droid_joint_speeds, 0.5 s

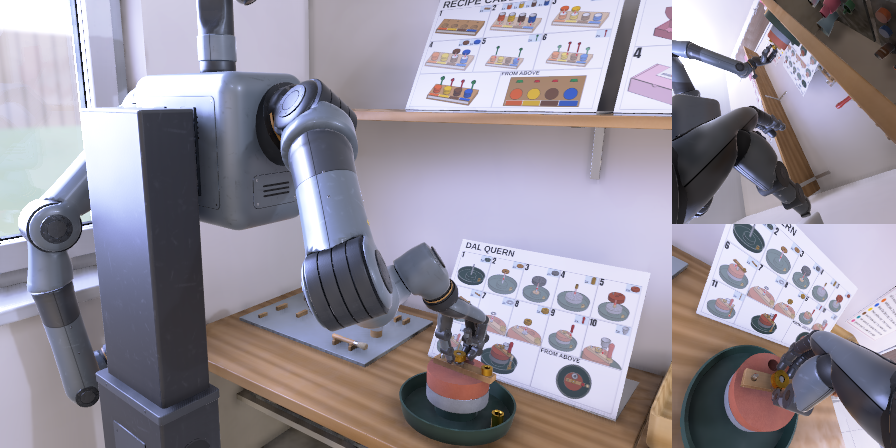R joints -39 44 -19 129 -12 -56 66, 338 -331 131, 0 -1 -100, 92 -39 1, 25, tips 16 27 123, 26 70 125, 6 67 124, -13 41 59. L joints -53 13 -20 62 -9 104 -91, 90 265 114, 88 34 32, -28 93 -22, 96, tips 17 13 122, 29 -106 123, 6 -107 125, -18 -107 121. Torso joints 851. Base. Camera -547 -793 614, 73 64 -23, 66 -75 0

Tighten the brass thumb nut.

[-0.05, 0.92, 0.03, -0.07, 0.73, 1.01, -0.76, 0.71, 0.002, -0.007, 0.000, 0.000, 0.000, 0.000, 0.000, 0.003, 0.002, 0.000, -0.003, 0.010, 0.01, 0.00, 0.00, -0.03, 0.00, 0.02, -0.01, 0.00, 0.000, 0.000, 0.000, 0.000, 0.000, 0.000, 0.000, 0.000, 0.000, 0.000, 0.000, 0.000, 0.003, 0.000, 0.000, 0.000]
